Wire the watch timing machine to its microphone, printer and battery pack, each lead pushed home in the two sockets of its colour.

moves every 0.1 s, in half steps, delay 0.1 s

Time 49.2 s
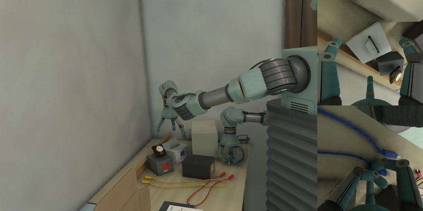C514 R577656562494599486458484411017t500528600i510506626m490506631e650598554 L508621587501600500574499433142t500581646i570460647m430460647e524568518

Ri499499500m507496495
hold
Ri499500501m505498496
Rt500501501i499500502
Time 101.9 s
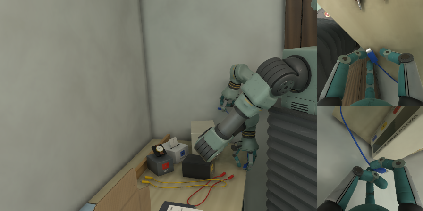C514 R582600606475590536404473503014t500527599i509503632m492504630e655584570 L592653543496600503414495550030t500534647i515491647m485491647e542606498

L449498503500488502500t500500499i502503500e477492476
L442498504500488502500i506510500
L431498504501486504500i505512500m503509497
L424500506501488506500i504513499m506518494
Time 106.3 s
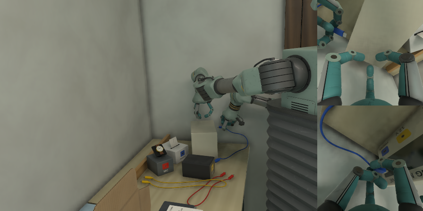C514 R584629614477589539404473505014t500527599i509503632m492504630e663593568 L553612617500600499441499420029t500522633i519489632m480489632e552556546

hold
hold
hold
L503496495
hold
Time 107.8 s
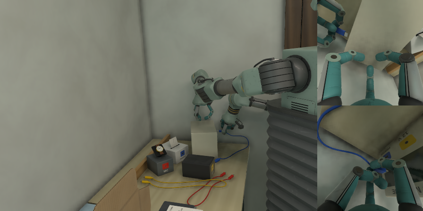C514 R584635614480590538403476506014t500527599i509503632m492504630e660593566 L552614616500600500440500420029t500522633i519489632m480489632e552558545

R491554496 L503512495
R493530497499502496500 L503508495
hold
hold
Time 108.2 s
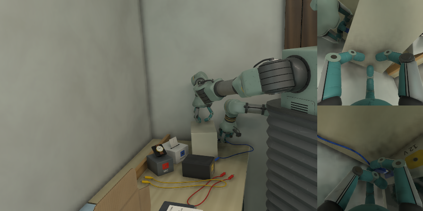C514 R583647613488593536402484509014t500527599i509503632m492504630e655593564 L552617616500600500440500420029t500522633i519489632m480489632e552559545

hold
L503496495
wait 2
R498492498
R492490502 L503496495
R490490502 L503498495
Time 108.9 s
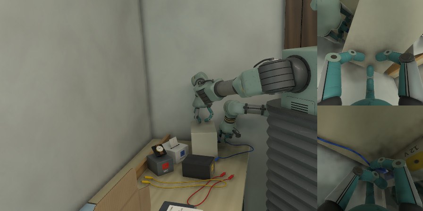C514 R582648613488593536402484509014t500527599i509503632m492504630e654592564 L552617616500600500440500420029t500522633i519489632m480489632e552560545

R491494504
R493496506
R497498505502500502500 L503498495
R497498503504500501500 L503498495
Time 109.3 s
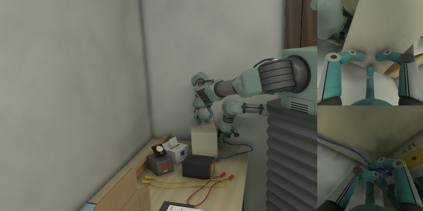C514 R580647614488593536402484509014t500527599i509503632m492504630e652590564 L552618616500600500440500420029t500522633i519489632m480489632e552560545

R496498499508500500500
R493496497514500499500 L503498495
R493494495516500499500 L503498495
R493494495504500499500
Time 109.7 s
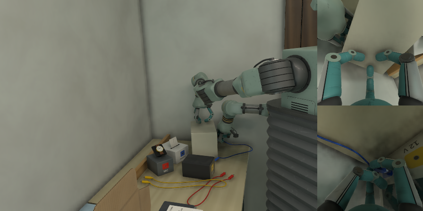C514 R580647615488591539402484509014t500527599i509502631m492504630e652590563 L552618616500600500440500420029t500522633i519489632m480489632e553560545

R493494495490500502500 L503498495
R493494497484500503500
hold
hold
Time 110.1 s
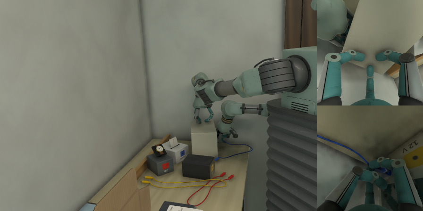C514 R579647615488592538402484509013t500527599i509501631m492502630e651590563 L552618616500600500440500420029t500522633i519489632m480489632e553560545

hold
hold
R495494495500498508500 L504508491
R491494496501494516500 L506518489
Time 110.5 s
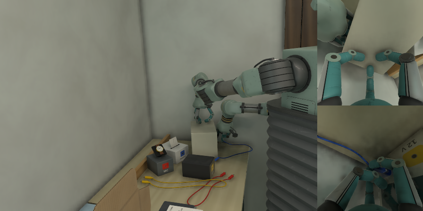C514 R579647615488592536402483509013t500527599i509501631m492502630e650589563 L553618616500600500440500420029t500522633i519489632m480489632e553560545

R483494497503492526500 L511526485
R475494499504490530500 L517530484
R468494503504490528500m507502497 L521530485
R464494502503490524500 L524530487i503499502m502499502
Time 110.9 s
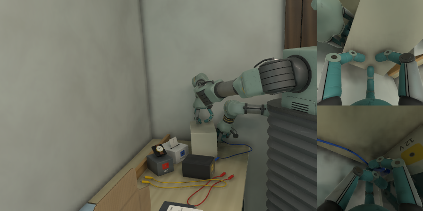C514 R577647615477590537404473506013t500527599i509499630m492501629e655592564 L553619616499600501440500420028t500522631i517489631m479489631e552561544

R462494502t500500501i495503499m506504498 L524528489t500502503i505498504m503499503
R459492500502496510500i495506500m505506499 L525528491i506498504m504498503
R462492502t500501501i494506500m506507499 L523528491t500500502i501500502m503498501
Rt500500498 Lt500496500i497502499m506500499
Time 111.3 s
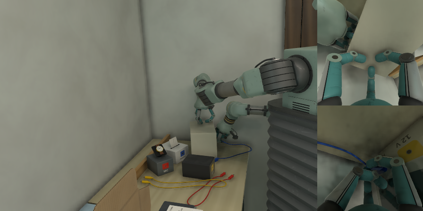C514 R574647615468587537406465502015t500527600i510494628m493496627e657593564 L554619615498600501441500420026t500521630i516490630m478491631e552562544

R469492498 L517528492t500494498i494504497m509501496
R473492498 Lm508501498
R487494497 L503520497t500498501i500501500m505500500
R501494496 L494514499t500501504i504499503m500498503
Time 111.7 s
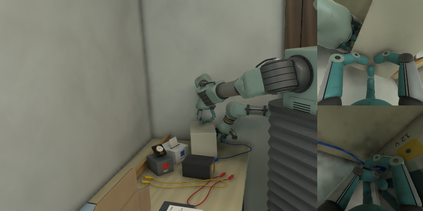C514 R573647615467587538407464501018t500527598i510490626m493493625e656593564 L556620615499600500440499420014t500517627i510493627m484493627e552563544

R515496493 L486504503t500503504i505497504m498497504
R521496493 L483498506i506497504
Rt500500502m507506498 L482496504t500505504i506497504m496497504
R509498496t500501503i494502498m507502496 Lt500504504
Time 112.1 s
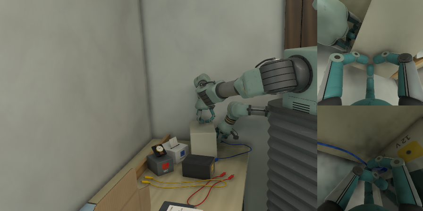C514 R575647615466586537407463501013t500527598i509497629m492500629e659595564 L555620615500600500440500420016t500517628i514493628m486492628e553562545

R505496497m508500495 Li502497503m496498503
Rt500500499i494501498 Lt500503502
R503496497m507499495 Lt500503502
Ri495502498
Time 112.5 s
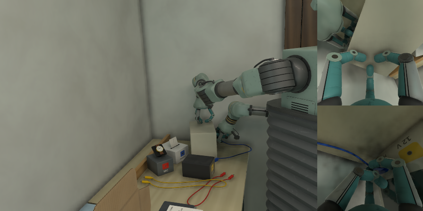C514 R576647615466586537407463501014t500528600i509500630m492502630e660596564 L553619616500600500440500420022t500519631i518492631m484490630e553561545

hold
R502496500t500477525i504506502m496505503 L497502495i501498502m497499502
R502492500t500455532i512511502m487511503 L495502497
R504478501t500459527i514513502m484512503 L493492497
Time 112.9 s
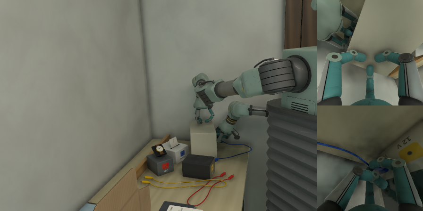C514 R576647615466586537407463501012t500524604i510501631m492503630e661596564 L553619616500600500440500420023t500520631i518491631m483490631e553561545

R505458503t500473513i513513502m488508502 L495476497
R508440509t500484505i508511501m497502500e507480523 L497460497i500498501
R513426512t500492502i500502500m501499499 L499448496t500501500i501499500
R515430511i496497500 L503452495
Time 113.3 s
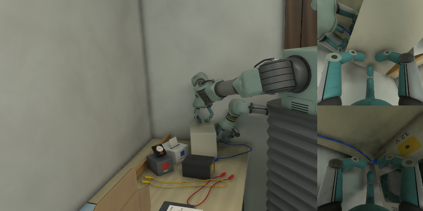C514 R576642615466586537407463501031t500482632i524515633m478513633e661595566 L552617616500600499440499420027t500521632i519490633m481489632e552559545

R511446506m501498500 L505466495
R509470502i497497500m501499500 Lt500501501
R504486499
L501496496
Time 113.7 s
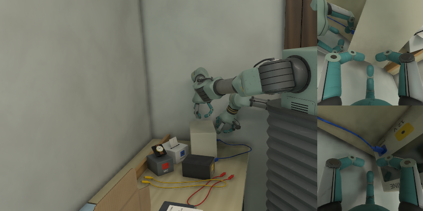C514 R578633617466586537407463501030t500477632i520512633m480511633e663592569 L553611616500600500440500420028t500522632i519489632m481489632e551557545

hold
R502496498
hold
Rt500507503
Rt500515505
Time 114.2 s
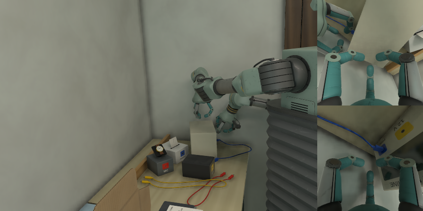C514 R578633617466586537407463501029t500477632i520512633m480511632e663592569 L552611616500600500440500420029t500523633i519489632m481489632e551557545

Rt500521497
Rt500527484
Rt500526481
Rt500524478
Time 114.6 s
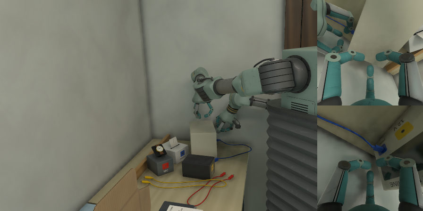C514 R578633617466586537407463501015t500499630i520512633m480511632e663592569 L552611616500600500440500420029t500523633i519489632m481489632e551557545

Rt500520479
hold
hold
hold
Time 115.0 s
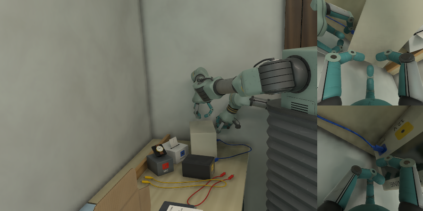C514 R578633617466586537407463501031t500526605i520512633m480511632e663592569 L552611616500600500440500420029t500523633i519489632m481489632e551557545

R500518492499498494500t500500497 L501506494
R497540484497496486500 L499514494
R494560481498496480500t500500499 L496524493
R494564483498496482500 L496526493
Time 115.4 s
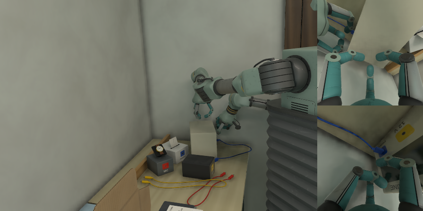C514 R578636616468587537406466500033t500528600i520512633m480511632e662592568 L552612616500600500440500420029t500523633i519489632m481489632e551557545

R498556488499498488500t500501501 L496526493
R500546492t500501502 L499524494
R503528495 L501516496
L503508495
